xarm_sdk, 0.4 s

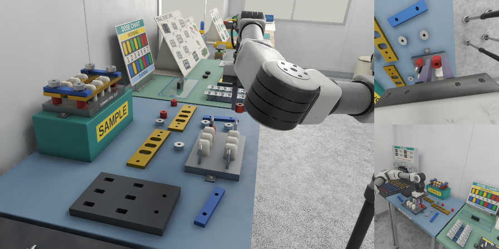R 566 -134 105, 1 0 -100, -100 4 -1, 23. Base. Camera 596 683 429, 13 -89 -44, -99 -16 4
arm.set_servo_cartesian([565.6, -134.0, 105.0, -179.6, -0.2, -92.6])
arm.set_gripper_position(177)
base.move(0.0, 0.0, 0.0)

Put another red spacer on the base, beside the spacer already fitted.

arm.set_servo_cartesian([571.8, -103.9, 105.2, -179.6, -0.1, -94.5])
arm.set_gripper_position(0)
base.move(-0.3, -0.2, 0.0)
